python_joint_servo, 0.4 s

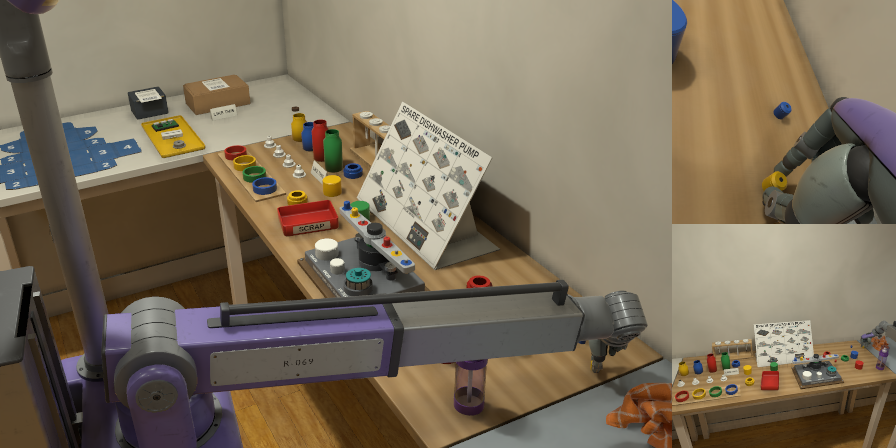R joints 3 83 288 35 -67 -71, 857 70 865, 0 0 -100, 51 86 0, 0, tips 15 37 121, 16 62 122, 7 33 77, -8 29 70, -16 30 60. Torso joints 662. Base. Camera 105 -895 1856, 21 84 -50, 96 -27 -5
arm.servo_j([0.045, 1.447, 0.288, 0.614, -1.178, -1.239])
arm.gripper.move(0.000)
arm.move_thumb(0.015, 0.037, 0.121)
arm.move_index(0.016, 0.062, 0.122)
arm.move_middle(0.007, 0.033, 0.077)
arm.move_ring(-0.008, 0.029, 0.070)
arm.move_little(-0.016, 0.030, 0.060)
torso.move(0.662)
base.move(0.000, 0.000, 0.000)

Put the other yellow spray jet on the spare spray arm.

arm.servo_j([-0.018, 1.532, 0.274, 0.580, -1.215, -1.132])
arm.move_thumb(0.016, 0.047, 0.117)
arm.move_index(0.017, 0.052, 0.120)
arm.move_middle(0.007, 0.032, 0.072)
arm.move_ring(-0.008, 0.028, 0.064)
arm.move_little(-0.016, 0.030, 0.058)
